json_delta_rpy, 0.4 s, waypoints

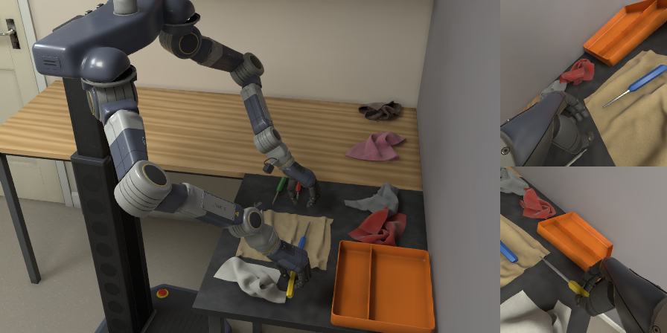R 539 -210 79, 2 8 -100, 98 21 3, 12, tips 15 32 124, 20 60 125, 3 59 125, -12 56 122, -27 56 109. L 485 161 53, 4 0 -100, -100 0 -4, 28, tips 15 -25 124, 21 -68 125, 4 -68 125, -13 -68 121, -27 -71 110. Base. Camera 761 -1295 1129, -25 81 -54, 96 29 -1

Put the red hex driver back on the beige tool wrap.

{"right": {"position": {"x": 0.1, "y": 0.1, "z": 0.4}, "grip": 0.00, "thumb": {"thumb_x": -2.0, "thumb_y": 18.0, "thumb_z": -6.0}, "index": {"index_x": -0.3, "index_y": -10.8, "index_z": -3.5}, "middle": {"middle_x": 1.0, "middle_y": -6.0, "middle_z": -3.0}, "ring": {"ring_x": 0.0, "ring_y": -4.0, "ring_z": -2.0}, "little": {"little_x": 0.0, "little_y": -0.1, "little_z": 0.0}}, "left": {"position": {"x": -31.8, "y": 122.5, "z": -5.3}, "rotation": {"roll": 0.1, "pitch": 0.2, "yaw": 0.0}, "thumb": {"thumb_x": 0.1, "thumb_y": 0.1, "thumb_z": 0.0}, "index": {"index_x": 0.0, "index_y": -0.1, "index_z": 0.0}, "middle": {"middle_x": 0.0, "middle_y": -0.1, "middle_z": 0.0}, "ring": {"ring_x": 0.0, "ring_y": -0.1, "ring_z": 0.0}, "little": {"little_x": 0.0, "little_y": -0.2, "little_z": 0.0}}}
